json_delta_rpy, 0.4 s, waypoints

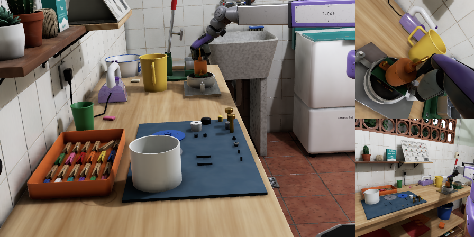R 314 -733 108, -8 -8 -99, 86 -51 -3, 0, tips 16 38 122, 16 64 122, 7 34 77, -8 29 70, -17 31 62. Base. Camera 1371 894 513, -47 -82 -32, -86 51 -6

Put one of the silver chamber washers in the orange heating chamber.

{"arm": {"position": {"x": -0.3, "y": 0.0, "z": -13.0}, "rotation": {"roll": -0.2, "pitch": -0.1, "yaw": 0.0}, "grip": 0.01, "thumb": {"thumb_x": 0.4, "thumb_y": 3.8, "thumb_z": -1.2}, "index": {"index_x": 0.6, "index_y": -4.3, "index_z": -0.8}, "middle": {"middle_x": -0.1, "middle_y": -0.1, "middle_z": -0.2}, "ring": {"ring_x": -0.4, "ring_y": -0.2, "ring_z": -0.7}, "little": {"little_x": 0.7, "little_y": 0.1, "little_z": 0.6}}}
